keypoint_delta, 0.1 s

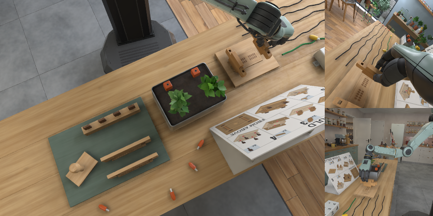R 353 781 485, -1 100 0, 90 1 43, 11, tips 20 42 148, 28 73 148, 5 72 146, -13 48 80. Camera 904, -4 96 28, 100 4 0

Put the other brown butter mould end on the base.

R520521503514501503492500495t500510497i500496499m500495498r500500499
